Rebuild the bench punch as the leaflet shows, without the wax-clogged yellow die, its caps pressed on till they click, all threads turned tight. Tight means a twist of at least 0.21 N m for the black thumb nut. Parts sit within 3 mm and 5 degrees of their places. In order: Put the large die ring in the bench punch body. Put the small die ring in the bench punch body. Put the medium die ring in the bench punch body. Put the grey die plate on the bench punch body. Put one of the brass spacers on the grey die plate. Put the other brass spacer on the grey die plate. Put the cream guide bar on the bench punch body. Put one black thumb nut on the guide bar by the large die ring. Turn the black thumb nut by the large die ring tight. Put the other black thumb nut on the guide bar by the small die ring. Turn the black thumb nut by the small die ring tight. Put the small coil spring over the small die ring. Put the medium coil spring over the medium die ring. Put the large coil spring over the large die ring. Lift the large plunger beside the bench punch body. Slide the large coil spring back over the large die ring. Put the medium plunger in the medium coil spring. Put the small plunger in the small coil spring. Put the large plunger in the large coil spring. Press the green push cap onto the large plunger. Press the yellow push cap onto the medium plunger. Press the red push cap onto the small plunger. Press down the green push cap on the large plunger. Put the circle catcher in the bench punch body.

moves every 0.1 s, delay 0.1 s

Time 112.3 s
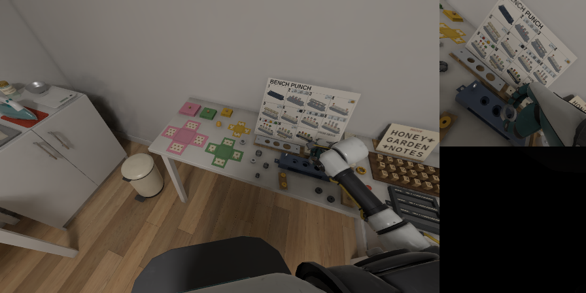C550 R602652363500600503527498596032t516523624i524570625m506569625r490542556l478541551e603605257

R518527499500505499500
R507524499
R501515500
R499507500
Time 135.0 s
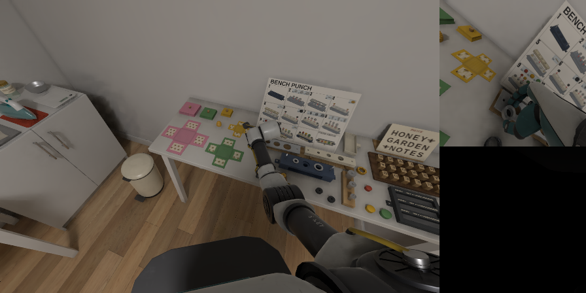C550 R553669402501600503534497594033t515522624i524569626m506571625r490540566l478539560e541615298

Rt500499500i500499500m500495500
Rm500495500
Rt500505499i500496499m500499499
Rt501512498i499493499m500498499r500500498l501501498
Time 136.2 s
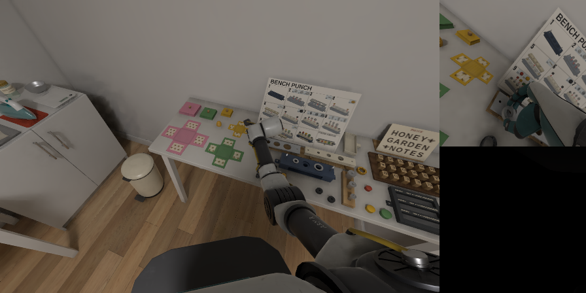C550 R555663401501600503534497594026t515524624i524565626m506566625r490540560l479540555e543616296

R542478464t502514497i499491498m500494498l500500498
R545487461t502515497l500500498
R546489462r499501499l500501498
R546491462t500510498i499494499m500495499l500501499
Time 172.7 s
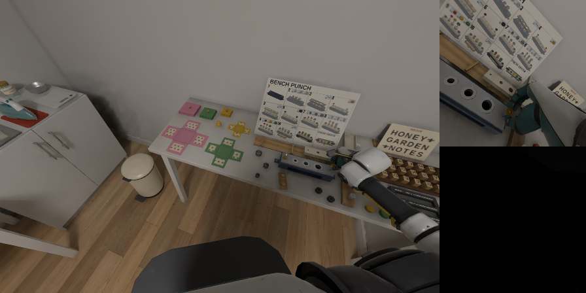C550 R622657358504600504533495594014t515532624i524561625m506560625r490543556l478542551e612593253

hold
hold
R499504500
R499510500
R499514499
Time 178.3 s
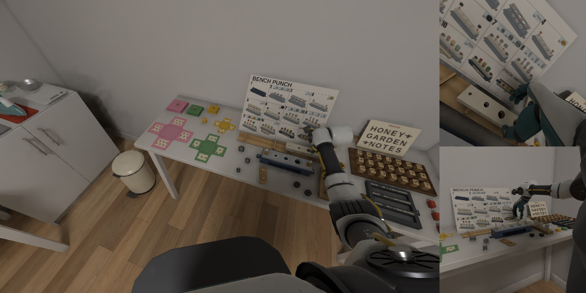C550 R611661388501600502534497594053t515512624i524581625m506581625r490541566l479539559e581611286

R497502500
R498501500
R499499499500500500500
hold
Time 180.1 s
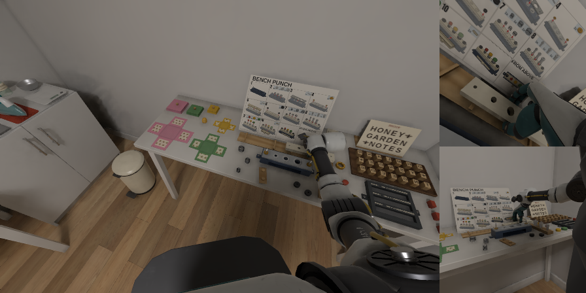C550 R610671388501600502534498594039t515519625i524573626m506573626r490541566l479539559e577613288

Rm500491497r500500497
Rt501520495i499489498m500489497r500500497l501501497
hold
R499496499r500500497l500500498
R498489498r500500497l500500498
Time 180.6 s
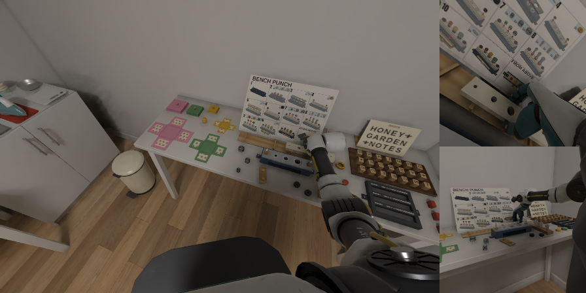C550 R610671388501600502534498594037t515521624i524572625m506572625r490541561l479540555e577613288

R494480496
R482470492r499501497l500501498
R469465486
R458466482
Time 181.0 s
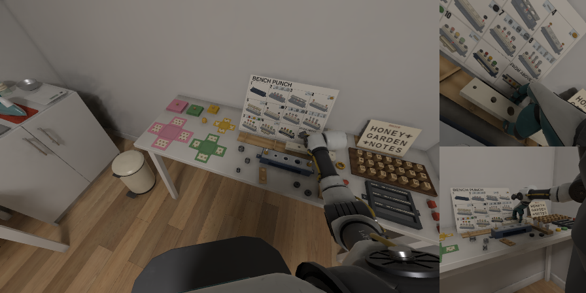C550 R608666387501600502534498594037t515521624i524572625m506572625r490541558l479540553e579614284

R453468480r500501499l500501499
R451471480
R452473480
R455480481
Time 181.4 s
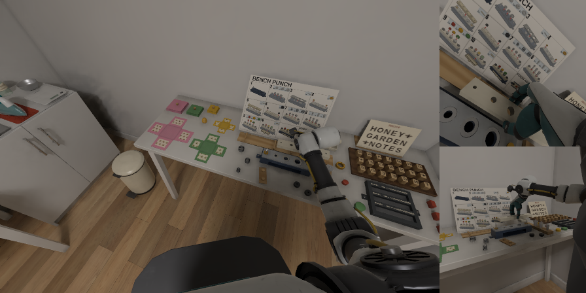C550 R592655380501600503534497594037t515521624i524572625m506572625r490542556l478541551e578619276

R460489483
R474500488
R487507494
R497507498
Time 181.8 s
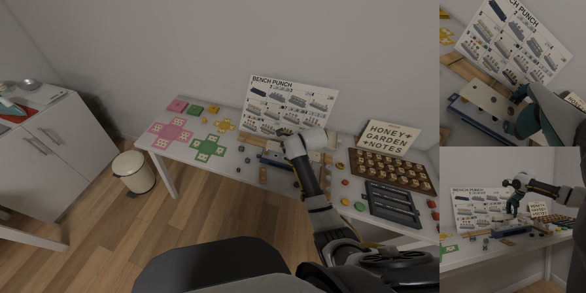C550 R578651374501600503534497594037t515521624i524572625m506572625r490542556l478541551e571624271

R499504500
hold
hold
hold
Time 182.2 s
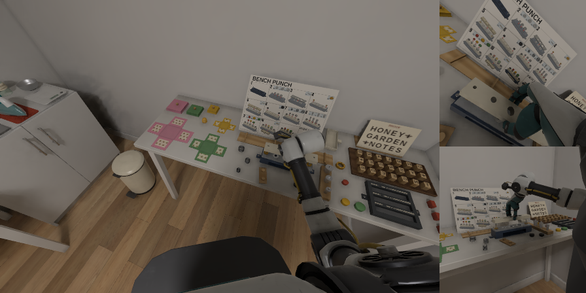C550 R577654373501600502534498594037t515521624i524572625m506572625r490542556l478541551e570624271

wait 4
R499498499500501500500
R499500499501501501500
R499501499
R499501499t503521495r500501499
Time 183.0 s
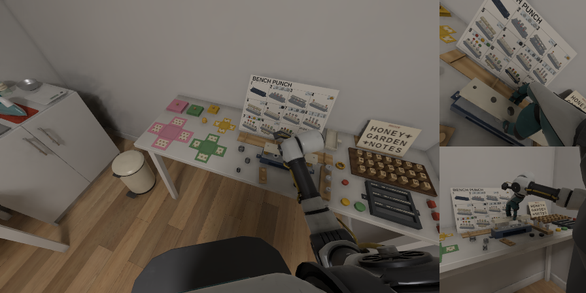C550 R577654374501600502534498594037t515521624i524572625m506572625r490542556l478541551e570625271

R499501499
R499502499
R499501499
hold
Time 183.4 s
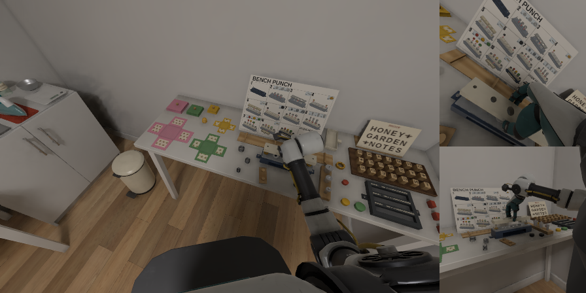C550 R577656374500600503534497594037t515520624i524572626m506572625r490543556l478541551e570625270

hold
hold
R499503499
R499510499
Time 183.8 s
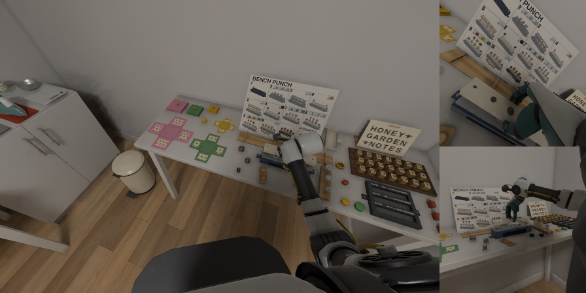C550 R577657374500600503534497594037t515520624i524572626m506572625r490543556l478541551e570625270

R499514499
R500514499t501516497i499492498m499493498
Rt500506500i500498500m500498500
R500513498t500499500i500502500m500502500
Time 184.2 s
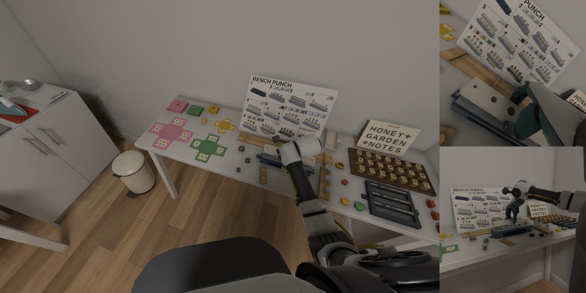C550 R577660375500600504534496594037t515520624i524572625m506572625r490543556l478541551e569625271

Rt500497500i500504500m500503500
Rt500495500i500505500m500505500
Ri500505500m500505500r500500503l500499502
R498496498i500503500r500499503l501498505
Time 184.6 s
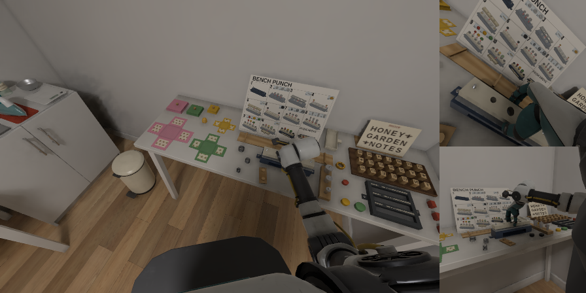C550 R577663373500600503534497594046t515516625i524577625m506576625r490543556l478541551e568626269

R499488498t500500499i500501500m500501500r500498507l500499504
R501480495500501500500t500505500i500496500m500496500r500498508l501499506
R504476487500506500500t500507500i500497500m500497500r500499506
R508480477499511500500t500504500i500496500m500497500
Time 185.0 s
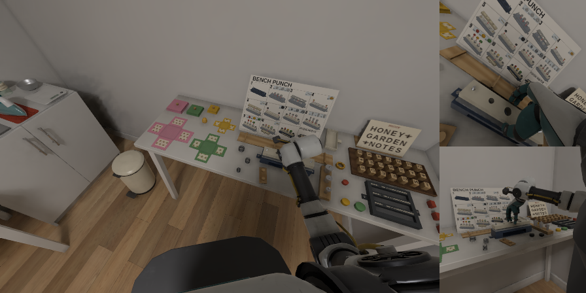C550 R578658373500600503535497594044t515517624i524577625m506576625r490540564l479539558e570625269

R512488469499516500500t500506499i500496499m500497499
R514495464499519500500t500499500i500499500m501500500
R515500461499520500500m500499500
R515502460499520500500m500500501
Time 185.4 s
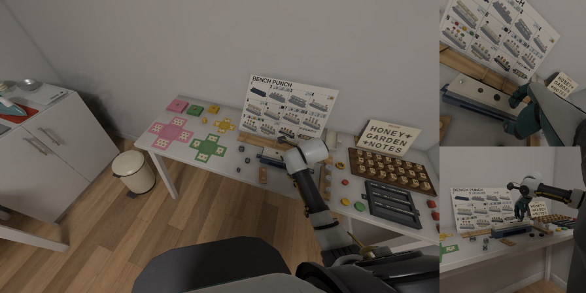C550 R582655361500600502554498584038t515521624i524574625m507574625r490540566l479539559e575625262

R516502460499520500500t500499500
R516503459498521500500
R515504462498520500500
R513506464498520500500
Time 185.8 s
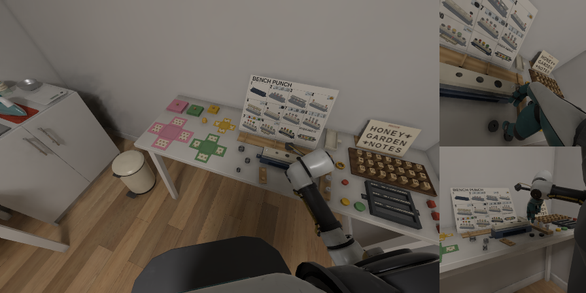C550 R589656346500600501574499567040t515520624i524574625m506574626r490540566l479539559e581624251

R511513470499516500500
R509519476499512500500
R505522485
R501519494
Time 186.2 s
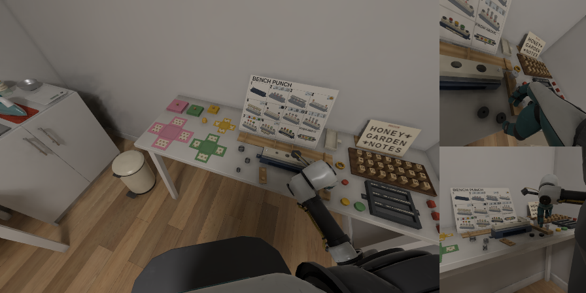C550 R593662336500600500586500551040t515520624i524574625m506574626r490540566l479539559e584622244

R499512499500500500500
R499506501
hold
R499500500
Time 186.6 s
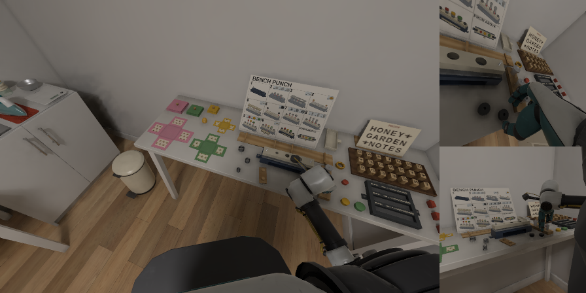C550 R594666335500600500586500551040t515520624i524574625m506574626r490540566l479539559e583623242

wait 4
R499499501
hold
hold
R499499501
hold
hold
R499507500
R499515500
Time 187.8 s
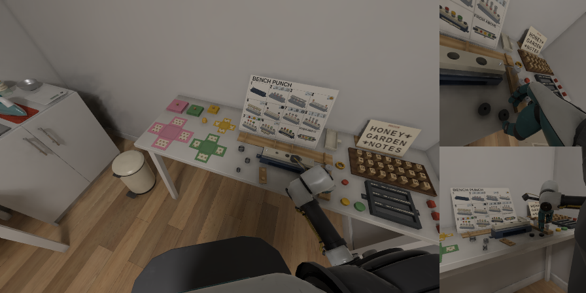C550 R594667335500600500586500551040t515520624i524574625m506574626r490540566l479539559e582623242

R499521500
R499519500t500505500i500495500m500494500
R499512500
Ri500495500m500494500
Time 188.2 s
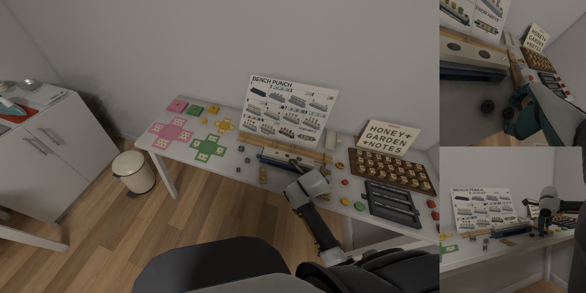C550 R594673335500600500586500551038t515520624i524573625m506573626r490540566l479539559e579625241

R499500500t500504500i500495500m500494500
Rt500504500i500495500m500494500
Rt500504500i500495500m500494500
Rt500499500i500495500m500499500
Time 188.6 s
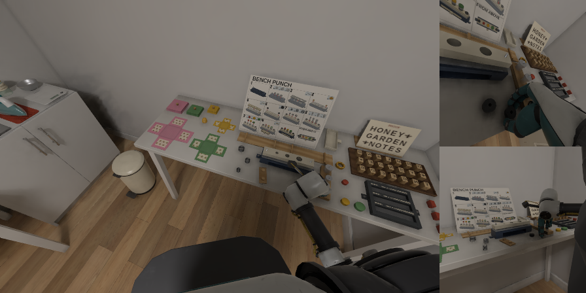C550 R594675335500600500586500551025t515526624i524566625m506565626r490540566l479539559e578625241

Ri500495500
Ri500494500m500500499
Rt500505499i500499499m500497499
Rt501512498i499498499m500494498r500500498l500500499
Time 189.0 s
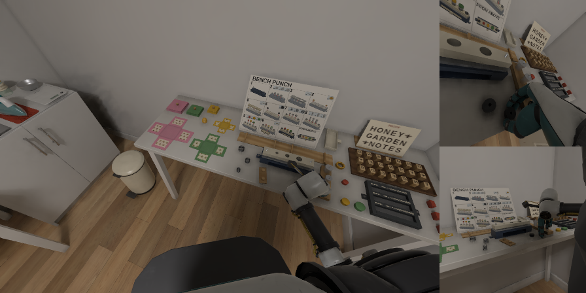C550 R594675335500600500586500551024t515524625i524561626m506564626r490540566l479539559e578625241

Rt501515497i499497498m500493498r500500497l500500497
R499497501t501511498m500495499l501500497
R499488502i499495498m499495498r500500497
R500478504500499500500t501511498m499494498r500500497l501501498
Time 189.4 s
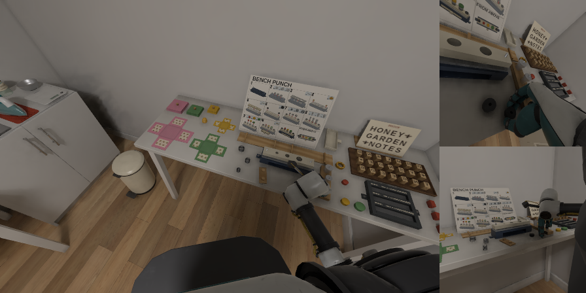C550 R594675335500600500586500551021t515527624i524562625m507563626r490540563l479539557e578625241

R501473509500494500500t501511497l500500498
R502474513500488500500r500500497l500500498
R503479515500482500500t501512497l500500498
R503483515500480500500m500494497r500501497l500501498
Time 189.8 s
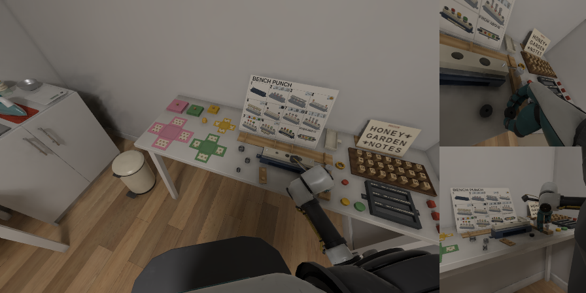C550 R594667338500600500583500556020t515527624i524562625m506563626r490540560l479539554e584622243

R503486515500479500500i499494499l500501498
R503486517500478500500m500493497
R503487518500478500500t501513497r499501499l500501499
R503487519500479500500i499494498
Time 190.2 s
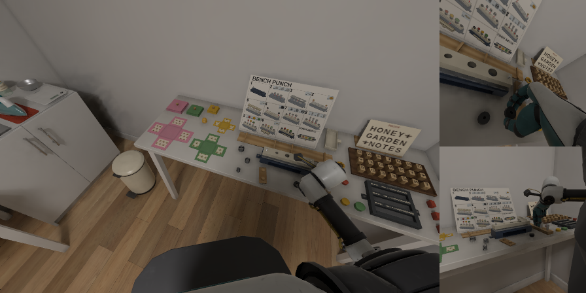C550 R596661343500600500564500576020t515527624i524562626m506562625r491541557l479540552e594615245

R503487519500479500500t501515496i499493497l500501499
R504486520501479500500r500501499
R504487519501478500500i499494498
R504487519501479500500r500501499
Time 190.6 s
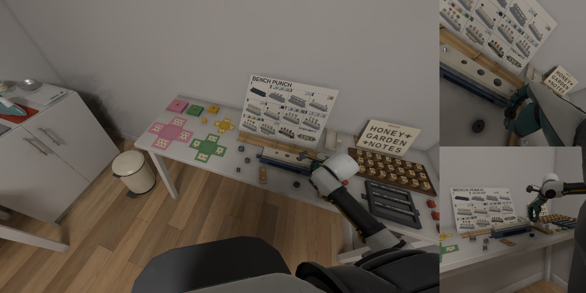C550 R597657350500600500541500591020t515527624i524561625m506562625r490542556l478542551e603606248

R503487518500479500500
R503486519500479500500
R503488518500478500500
R503489517500478500500
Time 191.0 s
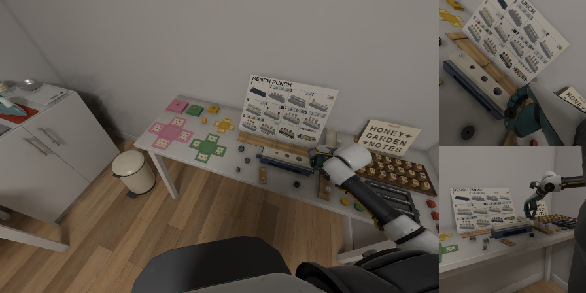C550 R598653357500600500514500599020t515527624i524562625m506562625r490543556l478542551e609599254

R503492515500479500500
R503495513500482500500
R502504510500488500500
R501511508
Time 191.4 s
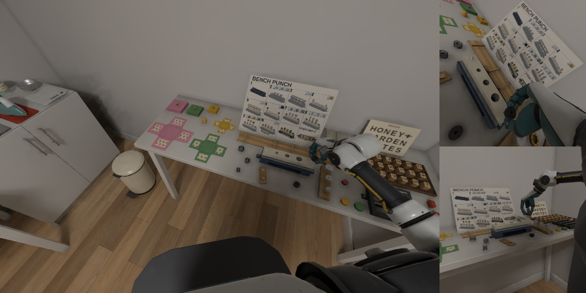C550 R600650363500600500487500599020t515527624i524562625m506562625r490543556l478542551e610595259

R499512504
R499506502501500500500
R499501500
hold
